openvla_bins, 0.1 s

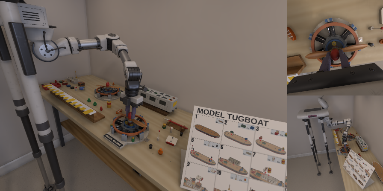R -70 104 730, -9 91 40, 81 30 -51, 27. Base. Camera 501, 8 -91 -41

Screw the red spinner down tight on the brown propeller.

128 128 128 124 169 146 46 128 128 128
